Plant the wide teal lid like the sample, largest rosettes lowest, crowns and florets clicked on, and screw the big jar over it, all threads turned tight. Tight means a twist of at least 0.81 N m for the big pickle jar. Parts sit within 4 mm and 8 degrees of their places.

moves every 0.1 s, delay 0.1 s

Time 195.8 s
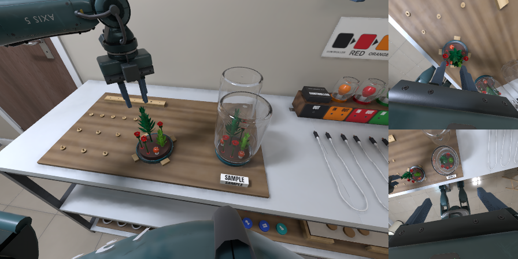C544 R536508319500600500599500483110e575470257 L460569346500600500585500552034e398517303 E510545

hold
hold
hold
L500505501
L501511501
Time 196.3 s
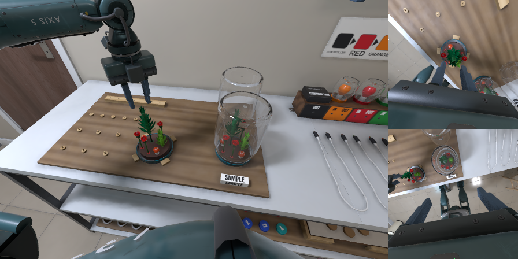C544 R536508319500600500599500483110e575470258 L461569347500600500584500554034e399517304 E510545

L502516501
L503517501
L502512502
L502507502
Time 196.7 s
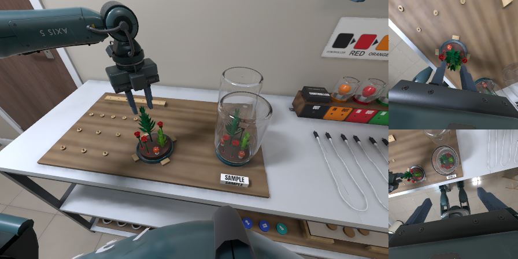C544 R536508319500600500599500483110e575470258 L462575347500600500584500554034e399520305 E510545

L502502502
L503500502
L503500502
L502500501
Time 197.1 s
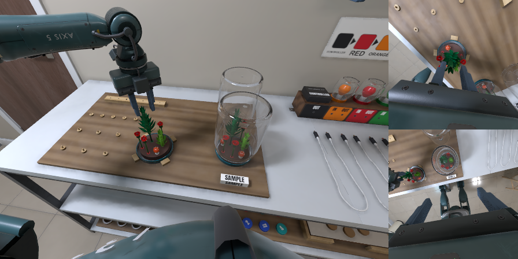C544 R536508319500600500599500483110e575470258 L463577348500600500584500554034e400520306 E510545

L502500501
L502500502
hold
hold
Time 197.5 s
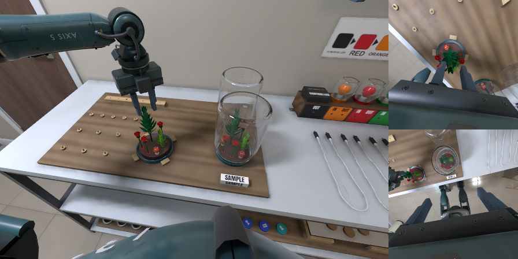C544 R536508319500600500599500483110e575470258 L464577349500600500584500554034e401520307 E510545

L499498499
L498496498
L497491498
L497485498
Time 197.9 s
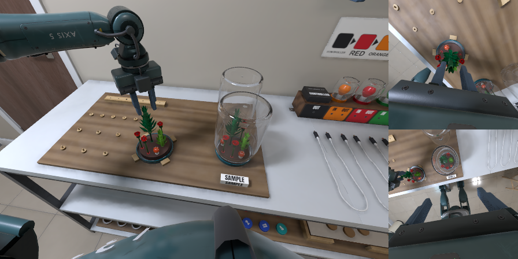C544 R536508319500600500599500483110e575470258 L464576349500600500584500554034e401520307 E510545

L498481499
L498482500
L499489500
hold
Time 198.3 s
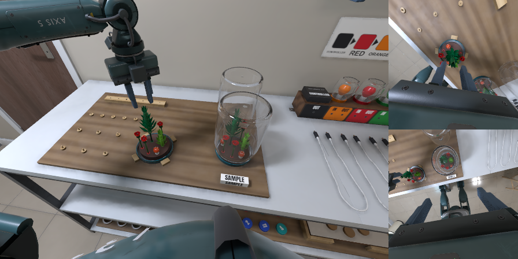C544 R536508319500600500599500483110e575470258 L463569348500600500584500554034e400518305 E510545

hold
hold
R502506504498505501500e503505508 L505497503502505502540
R504514510495512502500e506510516 L511494508505512503540
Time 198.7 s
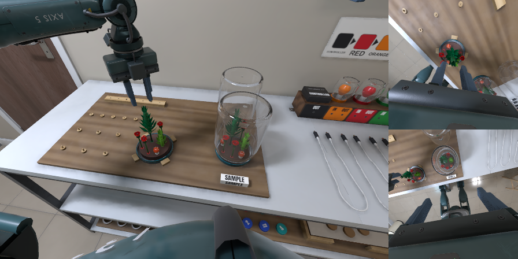C544 R536508319500600499598500482110e575470258 L463568348500600500585500553034e400517305 E510545

R508524519492520503500 L520491515508522503540
R510530526489528504500 L528489520511530504540
R510533530488531506500e505526533 L533490522513533503540
R511532533489532508500 L535492522514534502540
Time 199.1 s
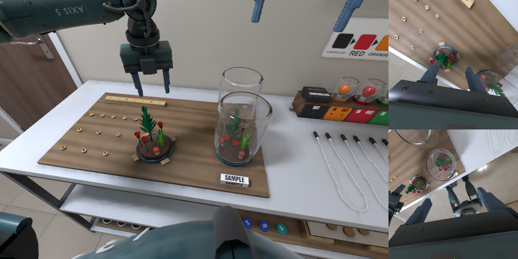C544 R540521330490598485584500445110e577479271 L475564356498599517599500513071e410514310 E510545

R512531535490532510500 L537494523514534500539e515497506
R511530536492532510500e512533527 L537495522513534498500
R510530537493532511500e516536524 L538495521513534496500
R511529537494532512500e516534519 L539497521513534494500
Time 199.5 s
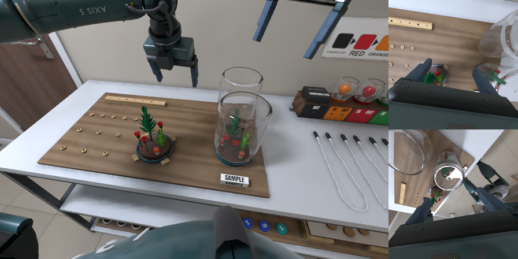C544 R545534345467593482548500412110e582494283 L491561366514593534592500462107e416515313 E510545

R511529538496532513500 L540497520512535492500
R511529538497532513500 L539498519511534491500
R511531538499532513500 L539499518509534490500
R511532538501532513500e524526500 L539500517508534489500
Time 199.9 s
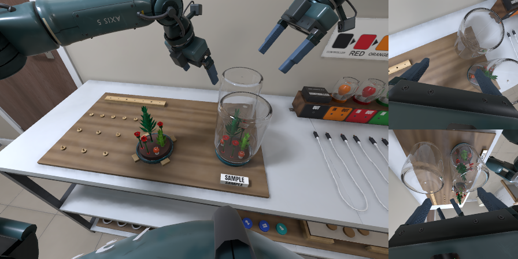C544 R549546360447584496506500400110e587504287 L506560373540585535566500425110e419520316 E510545

R510532535502530513500e524523496 L538502516507533488500
R509531530503528512500 L534504514506530489500
R506524521504521508500 L524504509504522491500
R504515511503513505500 L514503504502514494500
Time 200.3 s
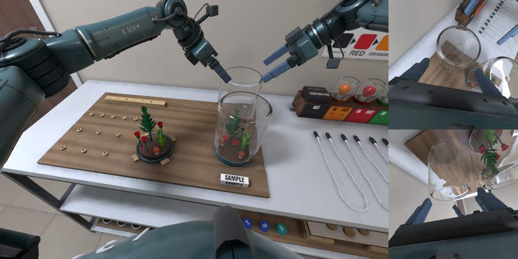C544 R553560374437573525463499407110e596513286 L522562380566573517525500403110e429532320 E510545

R501506504502506502500 L506501502
R500502501
L500500500500500500500
L499500500
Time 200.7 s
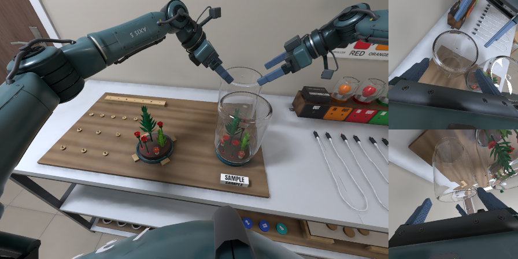C544 R554563376437571532455500411110e600515285 L524563380570571512517500401110e433535321 E510545

hold
R500501499 L500502500
R499510496 L500511498
R498521494 L500521497
R497530497 L501530499
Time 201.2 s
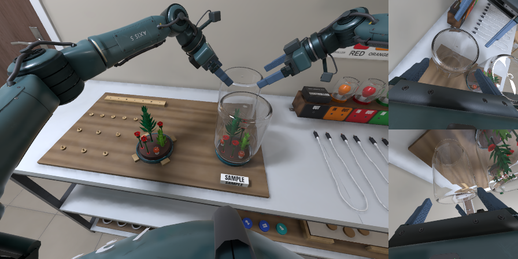C544 R554566375437571532455500410110e601516284 L524566380570571512517500401110e433536321 E510545

R497533500 L503533500
R496526502 L505526501
R494516503 L507515501
R493506503 L508506501
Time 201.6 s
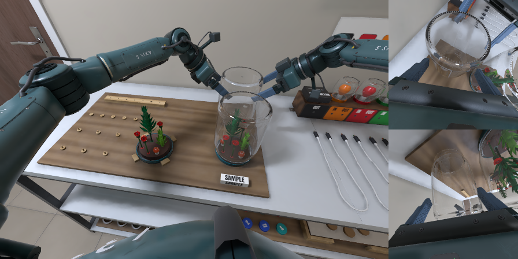C544 R551578375437571531456500410110e601522286 L526578380570571512517500401110e434543321 E510545

R492501503 L508502500
R490500503 L510501499
R488500503 L512501499
R487500502 L512501498
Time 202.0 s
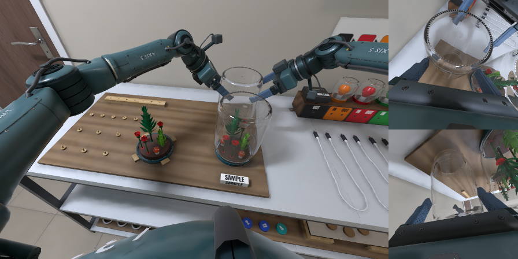C544 R551579376438572532455501411110e600523287 L527578381569571512517500401110e435543321 E510545

R486500502 L513501497
hold
hold
R485496501 L513496497
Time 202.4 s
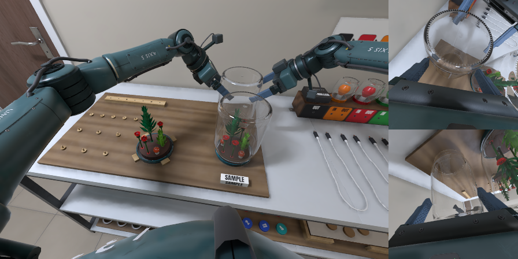C544 R551579376438572532455501411110e600522287 L527578381568572512517500402110e436543321 E510545

R485490501 L512490497
R483478502 L510479497
R480466501e491483501 L507467496
R474456501e487478502 L501457496501501497500
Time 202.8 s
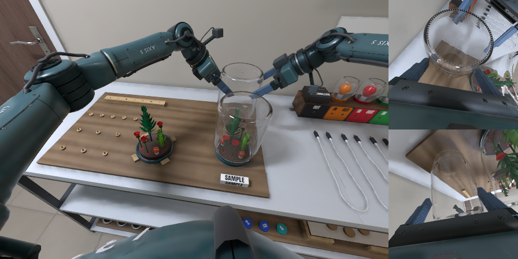C544 R550572377439572532455501411110e598518287 L526572381568573512517500402110e436539321 E510545

R468451501e485477502 L496452497
R462450499e483476501 L489451494
R457451496 L484453491
R453455492 L480457487
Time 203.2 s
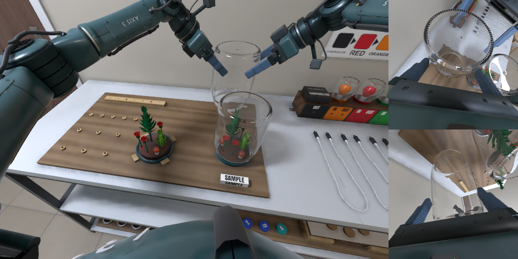C544 R542555377439573532455501411110e594510286 L518555382568572512517500401110e432532321 E510545

R449458489 L476459484
R446463484 L473464480
R445467481 L472468476
R444471477 L471473473
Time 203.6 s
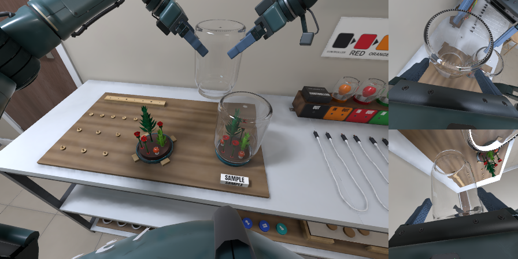C544 R524539371439573531455501411110e587498284 L499538375568572512517500402110e416525315 E510545

R444474475e481476492 L471477470500501498500
R443478472e480476490 L470481468
R443481470e480478490 L470484466
R444485468e480480490 L471488464
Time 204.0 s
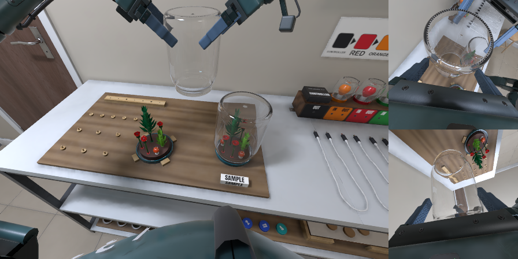C544 R508531361439573531455501411110e582490281 L483531366568572512518500402110e403524309 E510545

R444488467e479481490 L472491463
R444492466e477482490 L472495462
R445496466e476484490 L473499462
R448506466e475487492 L476509463
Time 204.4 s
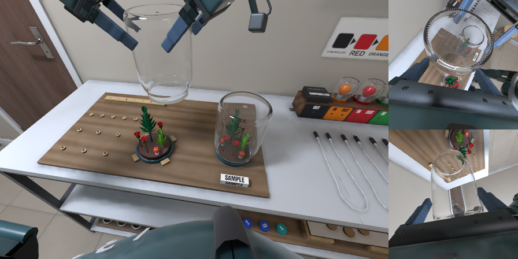C544 R489529348439573531455502410110e574482275 L465528352568572513518500402110e388527297 E510545

R453516470e476491495 L481519466
R464525480e481498502 L492528476
R476530490e487504508 L504533486
R483524496e491506509 L512528492
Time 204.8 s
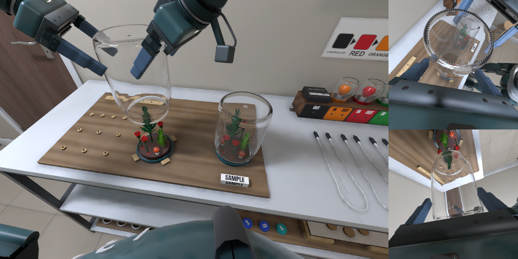C544 R477539337439573531455501411110e566477273 L453538342568572513518501402110e376532282 E510545

R486513498e493505508 L514517494
R486503499e494504505 L514506495500502497500
Re495503504
hold
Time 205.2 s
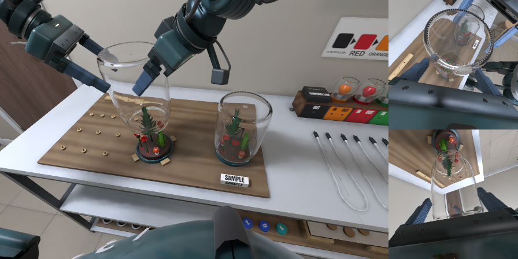C544 R477545336439573531455501411110e565479274 L452545341568573513518501402110e374534278 E510545

hold
R487498501 L515501497
R487502502 L515504498
R487507502 L515509497
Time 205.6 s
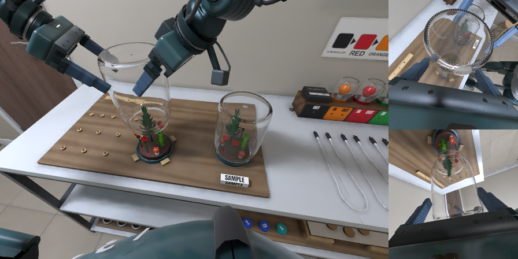C544 R477547337439573531455501411110e565480275 L452546342567573513518501402110e374535278 E510545

R487512500 L515514496
R486522500 L515525496
R486532500 L515535496
R486536500 L515538496
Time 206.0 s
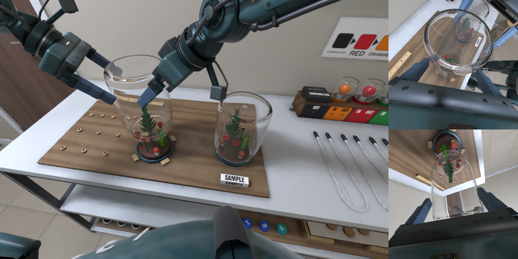C544 R477555337439573531455501411110e564482278 L452555342567573513518501402110e373536277 E510545

R486533500 L515535495
R486522500 L515524495
R486512500 L515514495
R486503500 L515506496
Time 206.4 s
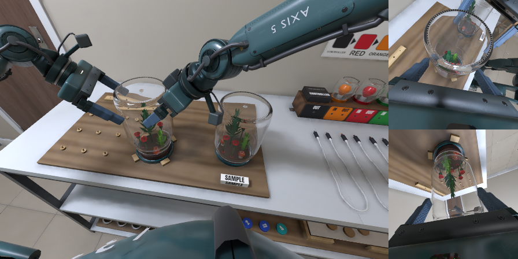C544 R477570337439573531455500411110e562487283 L452569342567573513518501402110e372539274 E510545

hold
hold
hold
R487496500 L515499495
R487498500 L516501495
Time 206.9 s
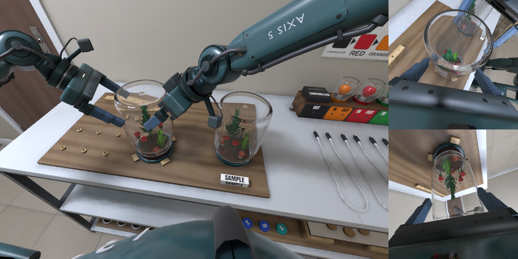C544 R477570337439573531455500411110e561488284 L452570342567573513518501402110e372539274 E510545

R487502501 L515505495
R486505501 L515507496
R486504501 L515506496
R487501501 L515504496
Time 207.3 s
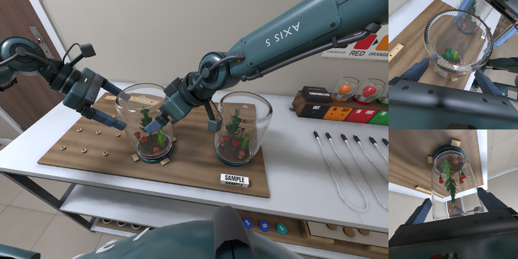C544 R477574336439573531455500411110e561489285 L452573341567573513518501402110e371539273 E510545

R487500501 L515503496
R487500501 L515503496
R486499501 L515501496
hold
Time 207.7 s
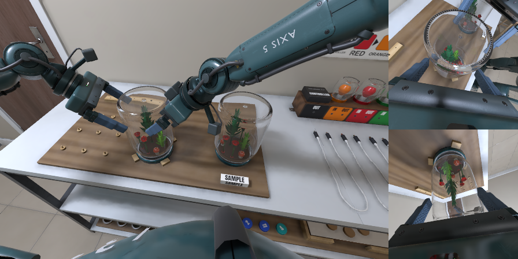C544 R477576337439573531455500411110e560490285 L452575342567573513518501402110e371540273 E510545

hold
hold
R486499501 L515502495
R486503501 L515506495
R486502501 L515505496
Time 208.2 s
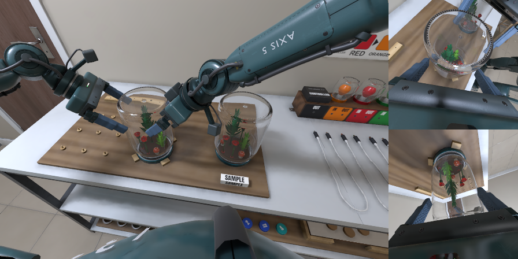C544 R477577337439573531455500411110e560490286 L452576342567573513518501402110e371540273 E510545

hold
hold
hold
hold
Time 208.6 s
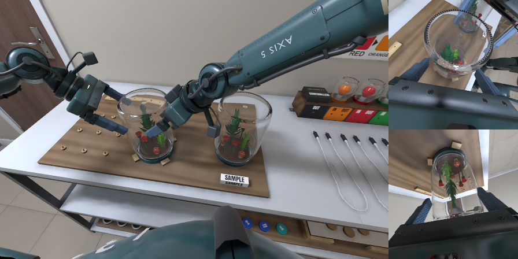C544 R477577337438572531455500411110e560491287 L452576342568573513518501402110e371540273 E510545

hold
hold
hold
hold
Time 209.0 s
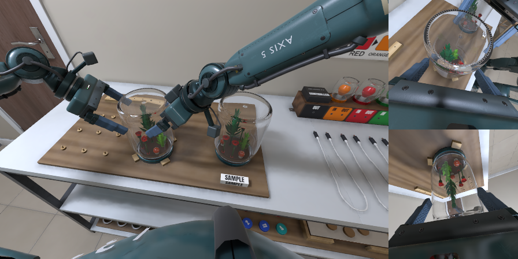C544 R477577337438572531455501411110e560491287 L452576342568572513518501402110e371540273 E510545

R487500500 L516502495500502497500
hold
R487500499502499502500 L516502494501502497500
hold
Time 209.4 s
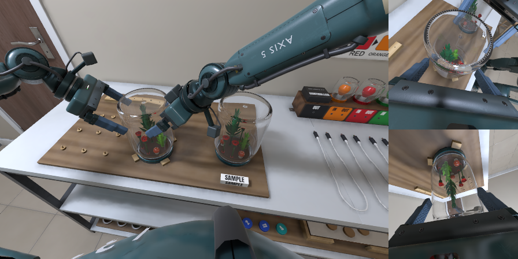C544 R477577337438572531455501411110e560491286 L452576342568572514518501402110e371540273 E510545

R487500499 L516502494
R487500499502500502500
L515502494501502498500
hold
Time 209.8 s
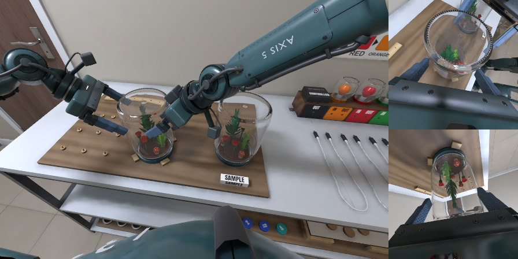C544 R477577336438572532455502411110e560490286 L452576341568572514518502402110e371540272 E510545

R486500500 L515502495
R486500500501499502500 L515502495
R487500499502499502500
L515502494501502497500
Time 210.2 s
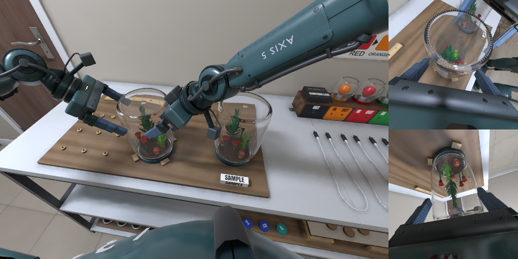C544 R477577336438571533455502411110e559489285 L452576341568572515518503402110e370540271 E510545

hold
R486500500 L515502495
L515502495
R487500499502499502500
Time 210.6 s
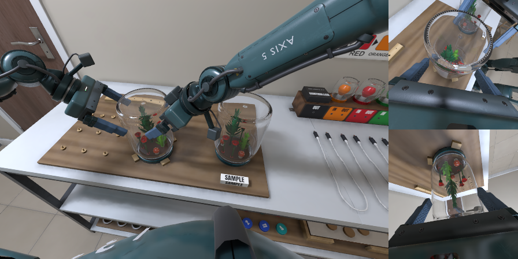C544 R477577336438571533455503411110e559489285 L452576341569571516518504402110e370540270 E510545

hold
L515502495500502498500
R487500501501499502500 L515502496
R487500502500499502500 L515503497499502498500
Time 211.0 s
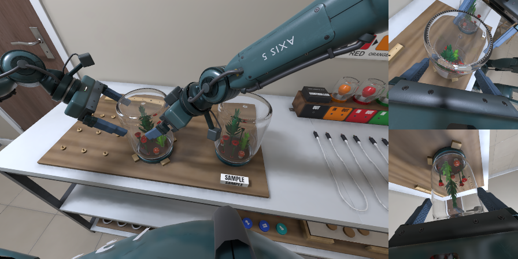C544 R477577335438571534455504411110e559489285 L452576340569571516518504402110e370539270 E510545

R487501502 L515503497498502498500
R487501502500499502500 L515503497
R487501502500499502500 L516502497499502498500
R487501502500500502500 L516503497499502498500
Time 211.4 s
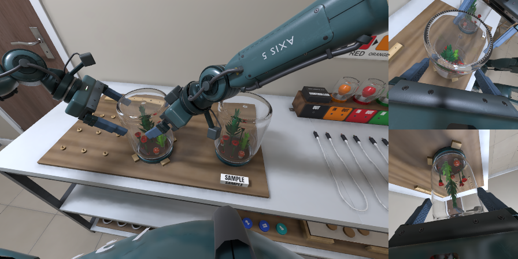C544 R477577336438571532455502411110e560490286 L452576341568571515519503402110e370540271 E510545

L515503497499502498500
R487500501500500502500 L515503497499502498500
R487500501
R487500501 L516502496499502498500
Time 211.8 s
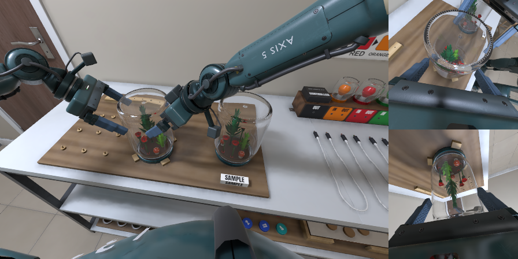C544 R477577337438572532455501411110e560491286 L452576342568572514518501402110e371540272 E510545

hold
L516502496
hold
hold
